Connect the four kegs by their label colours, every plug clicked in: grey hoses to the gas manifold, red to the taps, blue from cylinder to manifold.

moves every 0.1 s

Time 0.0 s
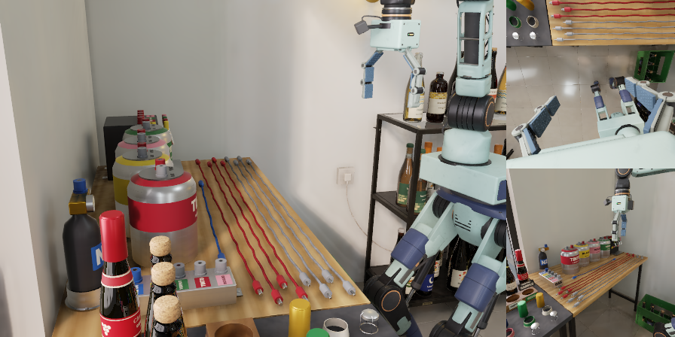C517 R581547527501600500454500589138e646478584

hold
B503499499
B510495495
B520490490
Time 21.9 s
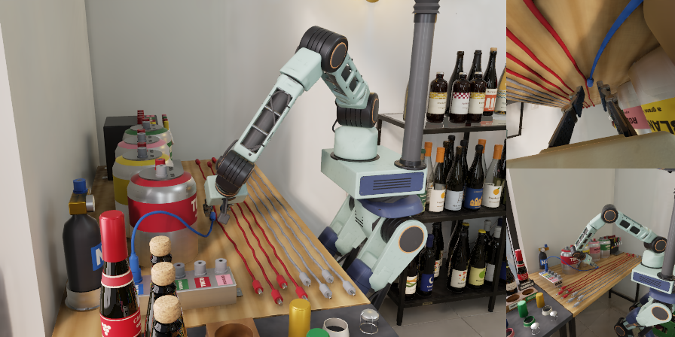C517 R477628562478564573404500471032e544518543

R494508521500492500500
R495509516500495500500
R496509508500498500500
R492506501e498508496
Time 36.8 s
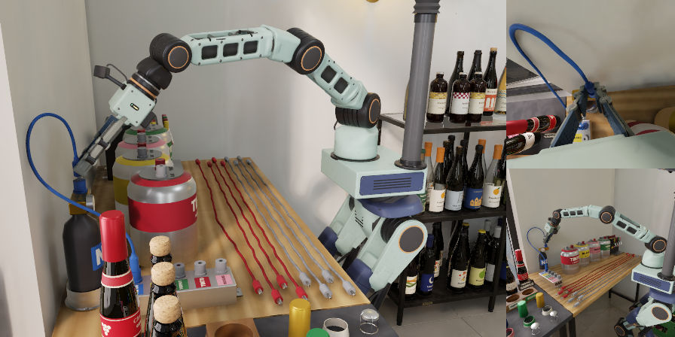C517 R419571481440576476464501593016e531520551

hold
hold
R501515500502500497500
R501522501503500495500
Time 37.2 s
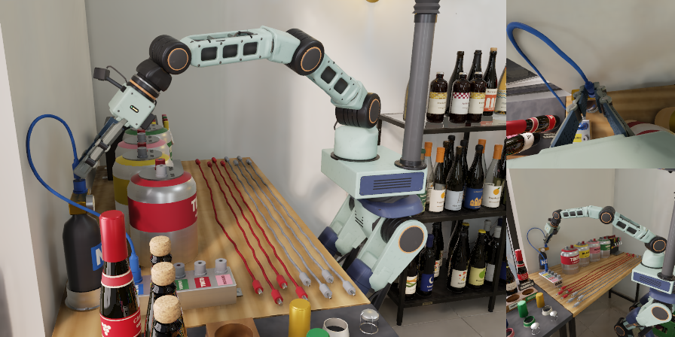C517 R419573481440576477464500593016e530521550

R501530501503500493500
R502535501503500492500
R502536501
hold
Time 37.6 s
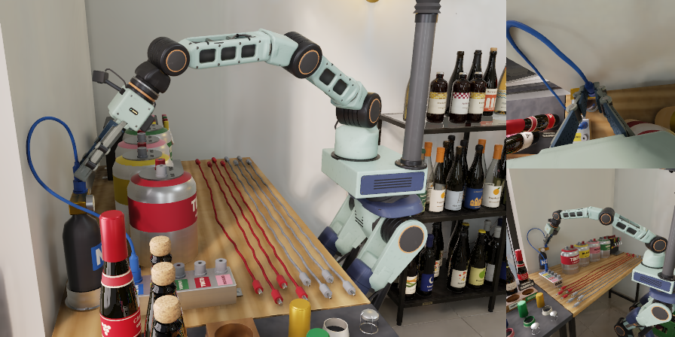C517 R419574481441577476464501593017e529523550

hold
R501516500502501496500
R501503500501501500514
R501500499
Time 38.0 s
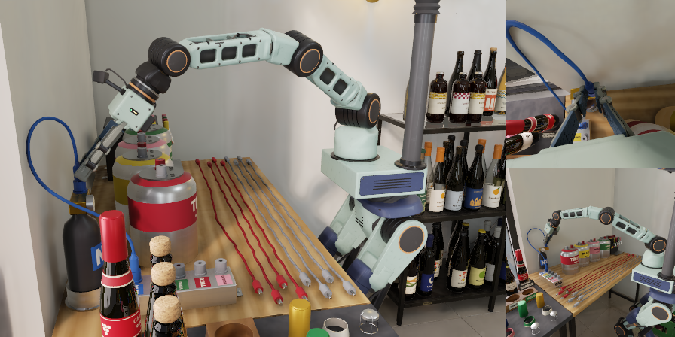C517 R419574481441577477464500593016e530521550

hold
R500499501500500499500
hold
hold
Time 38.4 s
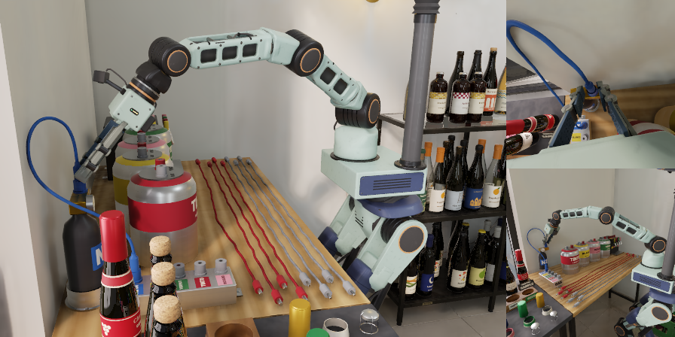C517 R419574480440577477464500593030e530521550

hold
hold
R504498501e506496498
R509495503e512488499
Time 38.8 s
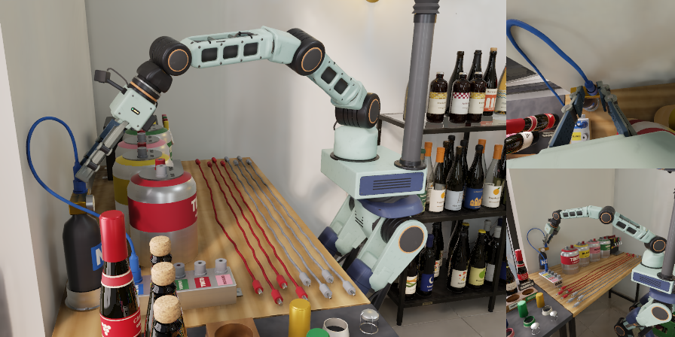C517 R420573481441577477464500593030e531521550

R518490507501499500500e520477503
R527488513502499499500
R537489517504498497500
R544493522507496494500
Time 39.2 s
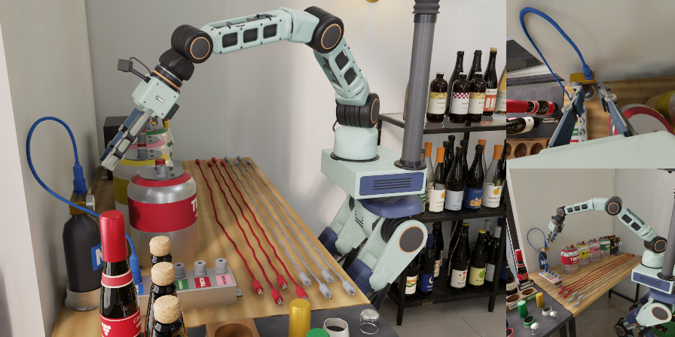C517 R431569486442579478462498593030e542508553

R551496528510494492500
R555499531512493490500
R558501532514493489500
R557502532514493490500
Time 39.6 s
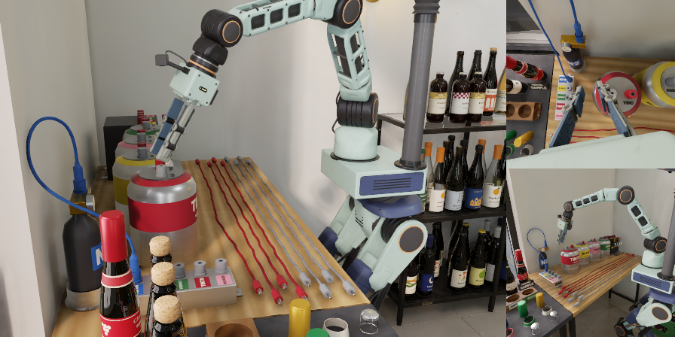C517 R455568499455588486452489587030e554494562

R558502532514492490500
R558501533515492489500
R553503535515493490500
R543505538514493491500
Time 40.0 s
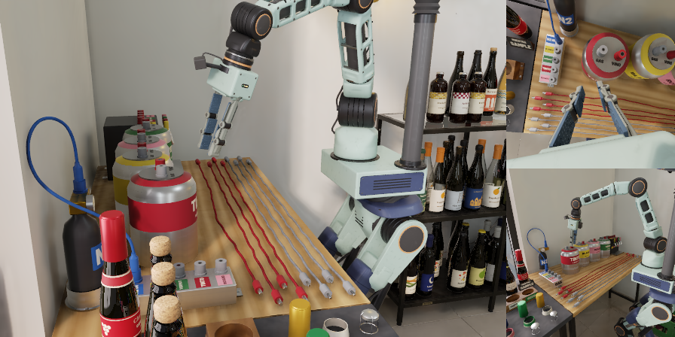C517 R482569516469595502439478576030e564486572

R527508546515493490500
R509511553515493491500
R496514559514493491500e496499506
R489515563513493492500
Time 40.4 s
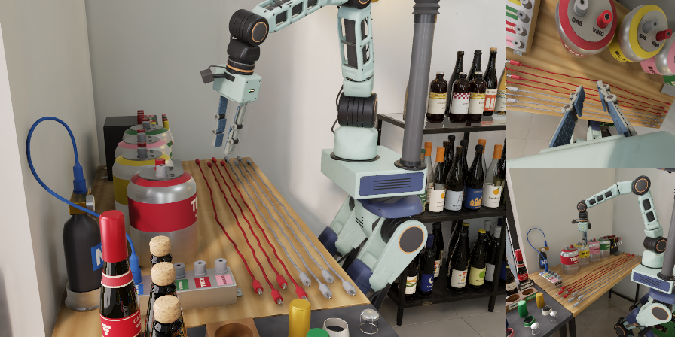C517 R485574540480596519428472563030e565483578

R486516563513492493500
R485516563513492493500
R486516563513493493500
R486516563512493494500
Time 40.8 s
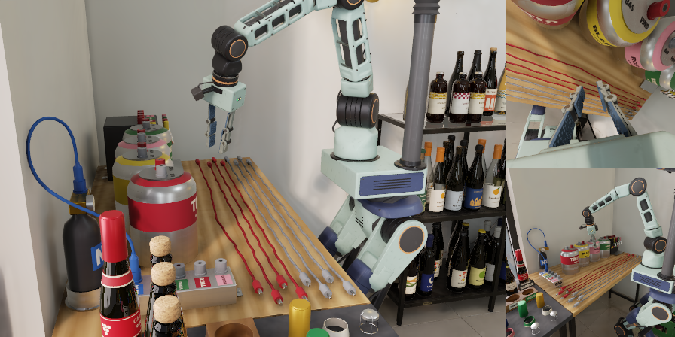C517 R478582568487593535418470548030e560483580

R486516564512492495500
R486516563512491495500
R487516563511491495500e487504498
R487516562510492495500e486505497
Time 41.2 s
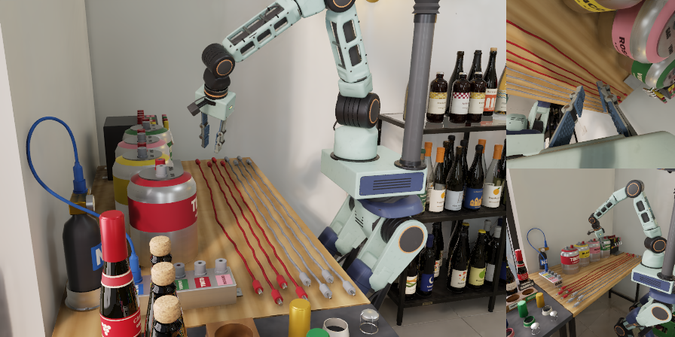C517 R472589596489587548410471532030e555485581

R487516563510492495500
R486517565510491495500
R486516563509491495500
R487516564509491495500
